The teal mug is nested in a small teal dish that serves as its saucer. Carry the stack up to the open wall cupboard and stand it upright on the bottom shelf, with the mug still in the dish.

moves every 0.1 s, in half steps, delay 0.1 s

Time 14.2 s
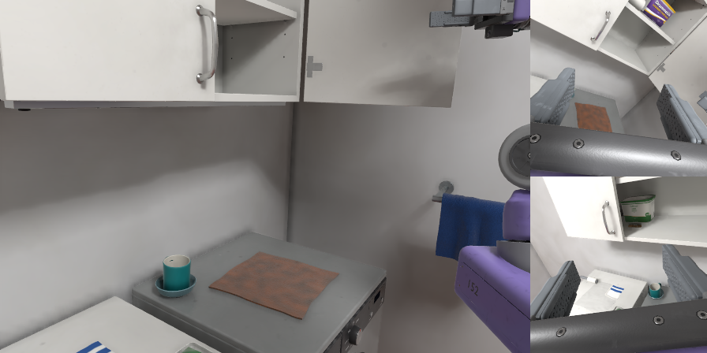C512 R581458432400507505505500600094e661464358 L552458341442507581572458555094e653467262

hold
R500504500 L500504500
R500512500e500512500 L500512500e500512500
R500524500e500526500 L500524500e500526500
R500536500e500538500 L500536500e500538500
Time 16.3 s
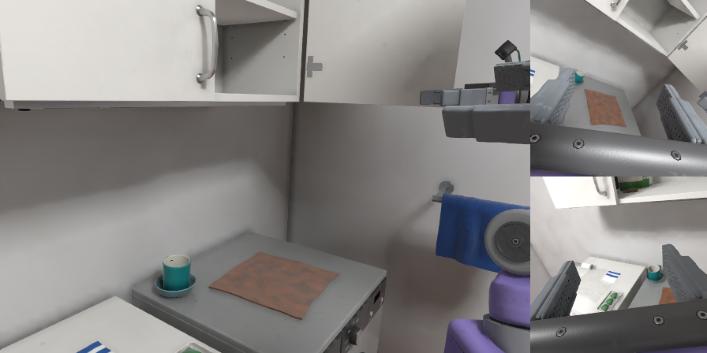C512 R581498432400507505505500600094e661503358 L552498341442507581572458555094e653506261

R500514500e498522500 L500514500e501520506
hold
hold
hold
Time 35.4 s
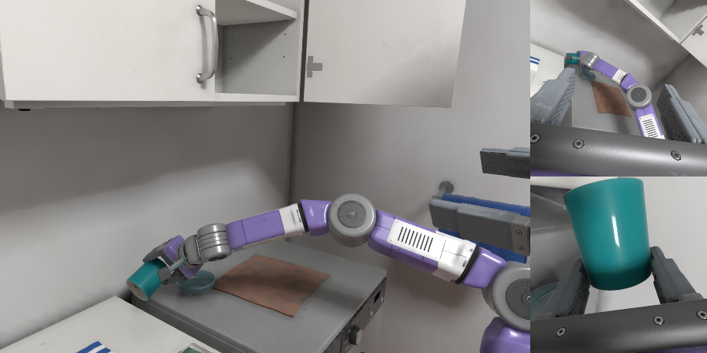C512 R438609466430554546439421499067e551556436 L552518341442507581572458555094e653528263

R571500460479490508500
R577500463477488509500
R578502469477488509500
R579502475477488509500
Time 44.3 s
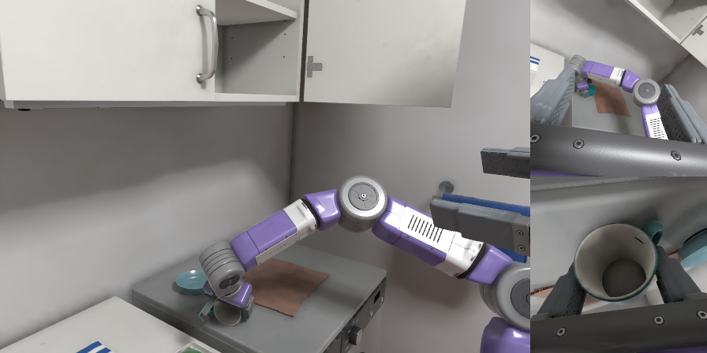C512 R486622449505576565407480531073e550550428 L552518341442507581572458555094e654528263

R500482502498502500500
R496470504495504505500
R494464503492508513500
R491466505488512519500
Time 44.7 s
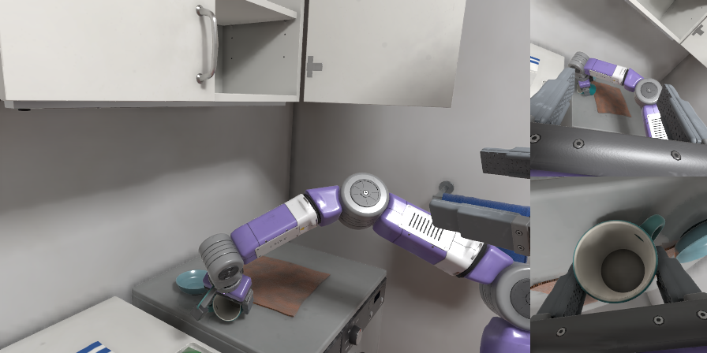C512 R485617449504579562409477535073e552547430 L552518341442507581572458555094e654528263

R491472507483516522500
R489476511481518524500
R487478511481518526500
R484480512481518528500
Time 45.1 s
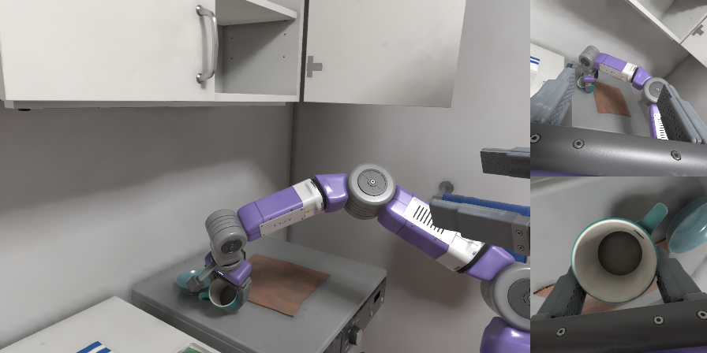C512 R483612451497587550419468550073e556543434 L552518341442507581572458555094e654528263

R484482512481518528500
R482482514479518526500
R482484516481518526500
R482486518481520528500
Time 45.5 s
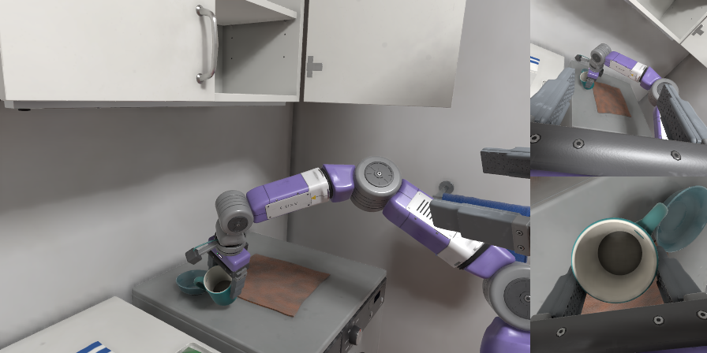C512 R479609455485591537434462565073e561541440 L552518341442507581572458555094e654528263

R482488518481518528500
R480488518481518528500
R480490518479518526500
R480490520479518526500
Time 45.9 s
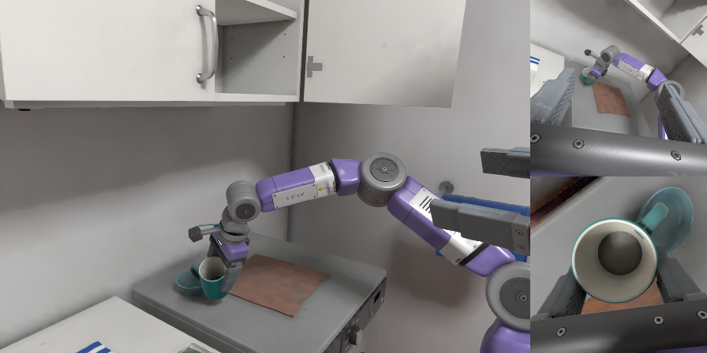C512 R475607458471592526452462579073e565540445 L552518341442507581572458555094e654528263

R479490522481518528500
R480492520481518528500
R480492520481520528500
R480494520479520526500
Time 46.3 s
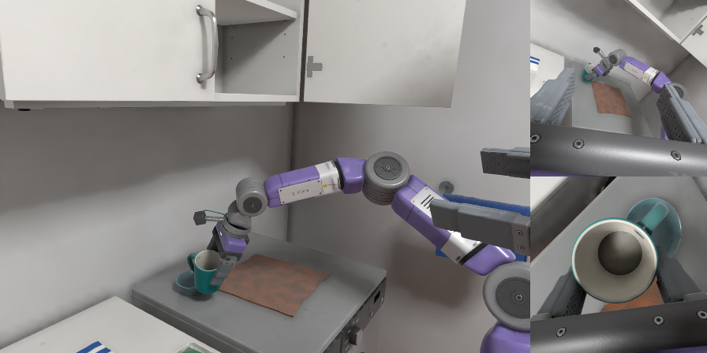C512 R470606463456588518472468590073e570540450 L552518341442507581572458555094e654528263

R480494520479518526500
R479494522481518528500
R479494522481518528500
R479494522481518528500
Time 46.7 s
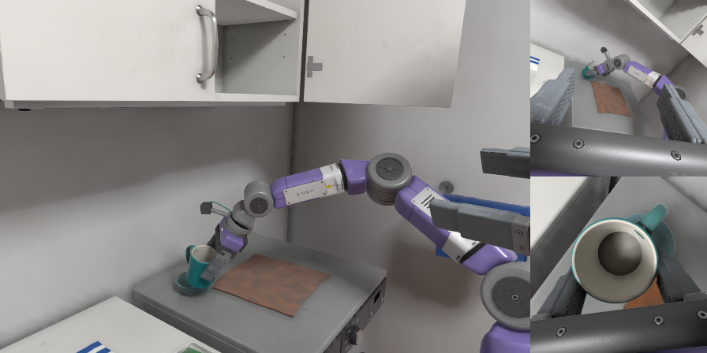C512 R465605468441580512490478597073e573542454 L552518341442507581572458555094e654528263

R479496522481518526500
R481496522481518526500
R481496524481516524500
R481498526486514520500
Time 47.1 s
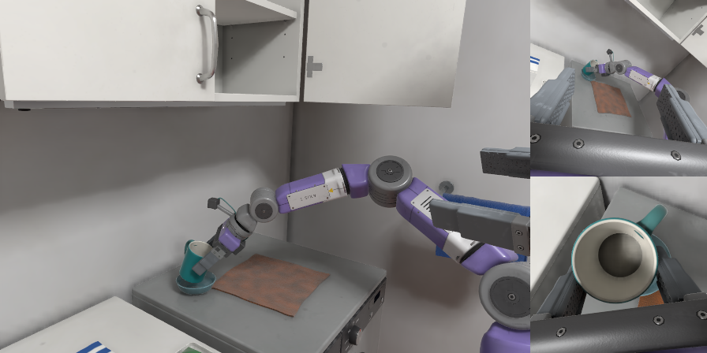C512 R461605472429569509506493600073e575545457 L552518341442507581572458555094e654528263

R478498530490512517500
R481500524495506509500
R488500519498502504500
R495500509
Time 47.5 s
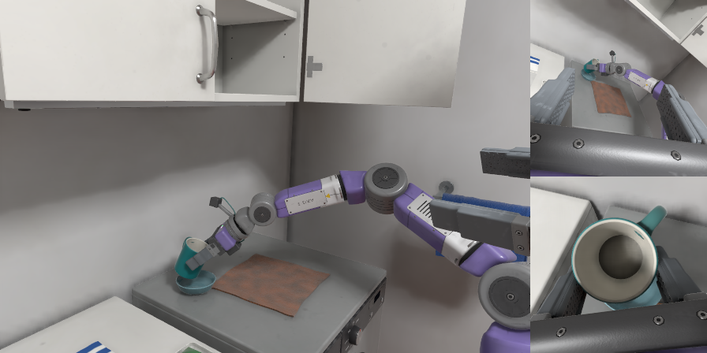C512 R457606478424565509511499599073e573550459 L552518341442507581572458556094e654528263

hold
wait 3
R500498500500500500500
R502498500498500496500
R502500498497502490500
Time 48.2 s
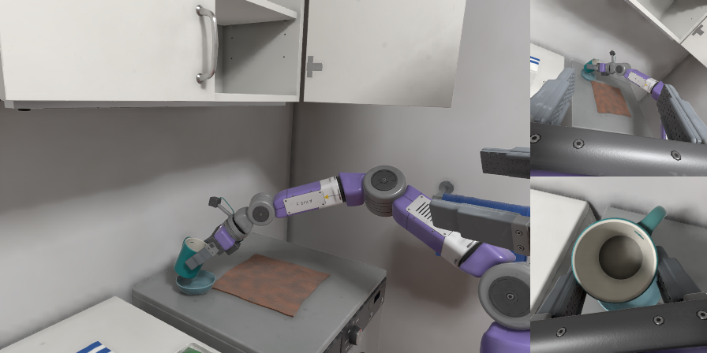C512 R457606478425565509511499599073e573551459 L552518341442507581572458555094e654528263

R504500498498504486500
R506500499498504480500
R508500501497504475500
R508502499495506471500
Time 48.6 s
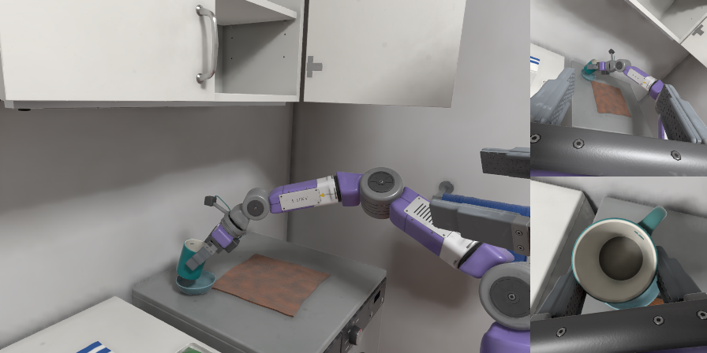C512 R458606478434575510514499599073e568552456 L552518341442507581572458556094e654528263

R508502499495506471500
R506502499497506473500
R506502499497506477500
R504508498498504484500
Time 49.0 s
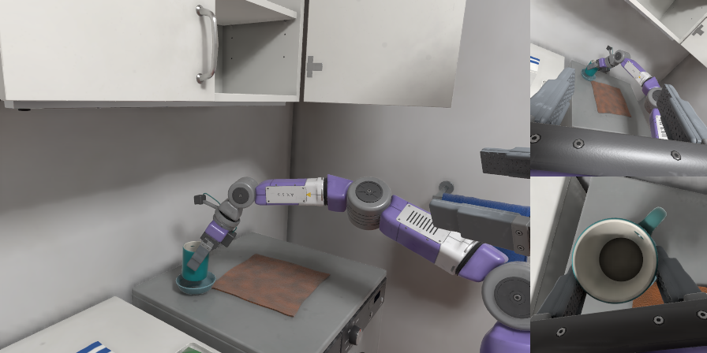C512 R459607478452587509518499598073e558559448 L552518341442507581572458556094e654528263

R504514500499502492500
R502522500
R500526500500500500500
R500524500
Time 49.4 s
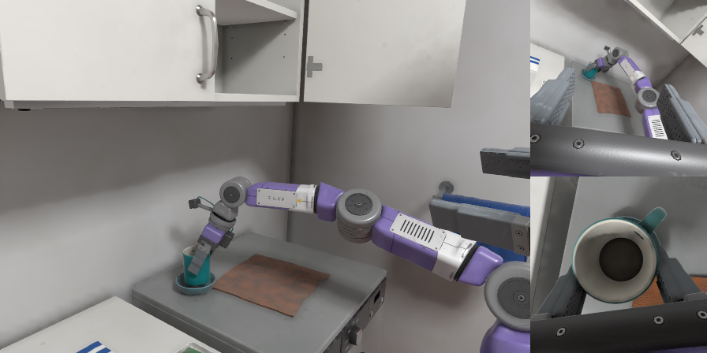C512 R460611477457590509519499598073e555562446 L552518341442507581572458556094e654528263

R500516502500500500500
R502506502
hold
hold
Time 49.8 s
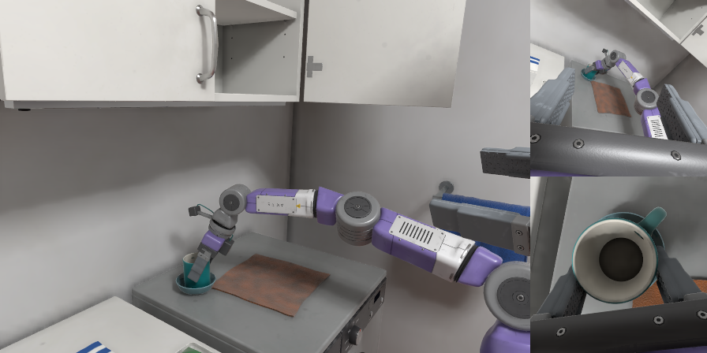C512 R460615478458590509519500598073e556563447 L552518341442507581572458555094e654528263

hold
R498498500
R496500500
R496504500
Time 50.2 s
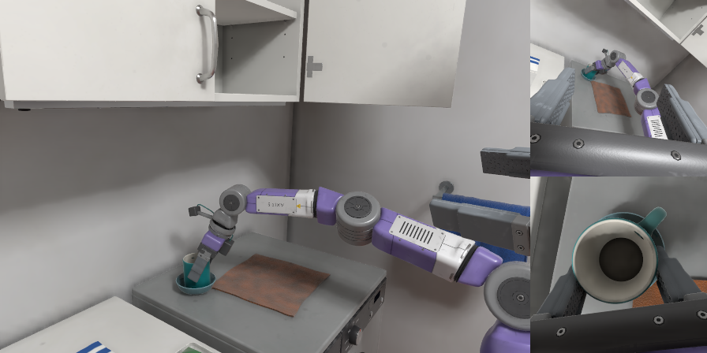C512 R460615477458590509519500598073e555564446 L552518341442507581572458555094e654528263

R500506502
R500498500
hold
R500498500
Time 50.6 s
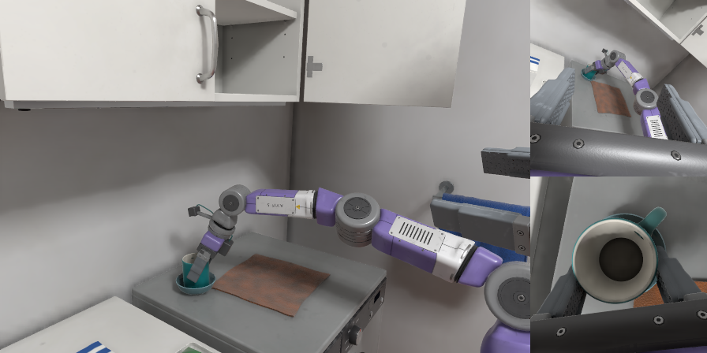C512 R459615477457590509519500598073e555564446 L552518341442507581572458556094e654528263

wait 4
R500500500
R500504502500500500514
hold
hold
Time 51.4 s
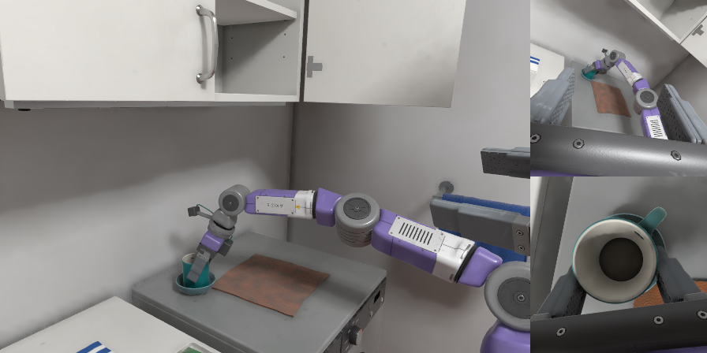C512 R459615478457590509519499598073e554564446 L552518340442507581572458555094e654528263

R500504500
R502500498
R508496499
R516490498
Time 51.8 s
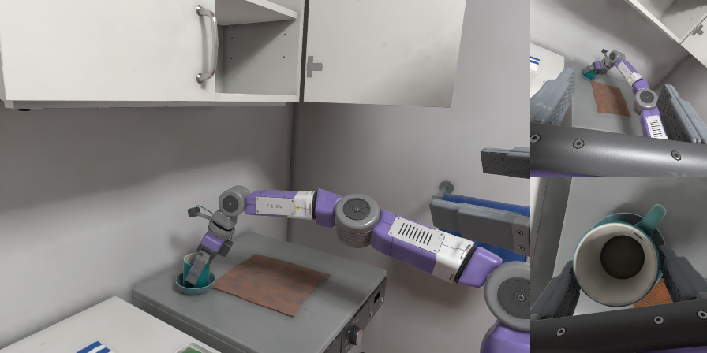C512 R460616477457590509519499598087e556563447 L552518341442507581572458555094e654528263

R533482496
R547474495500502502500
R546474499495510509500
R538478502492518517500
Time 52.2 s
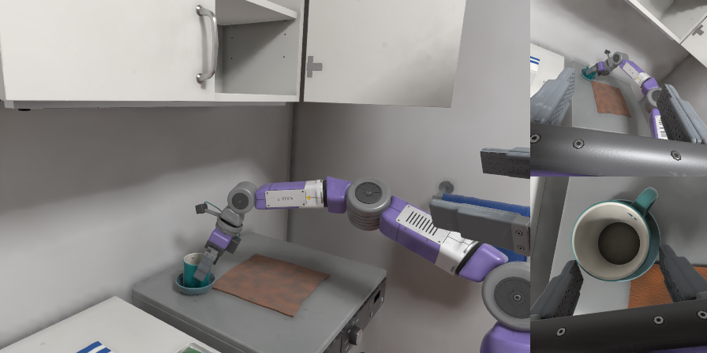C512 R467611477456589509521500598087e567551455 L552518341442507581572458555094e653528263

R530484505490522519500
R523486507490524521486
R519486510489524523500
R519488512489524523461
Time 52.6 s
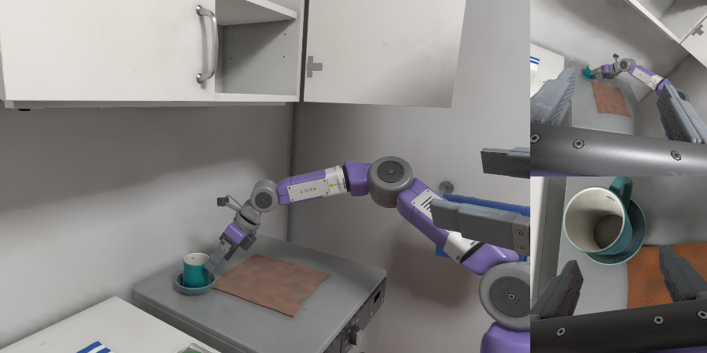C512 R473608478445582512536511593087e579541458 L552518341442507581572458555094e653528263

R518490514490524521500
R518490518491524521460
R514492522491524521460
R511498525491522521460
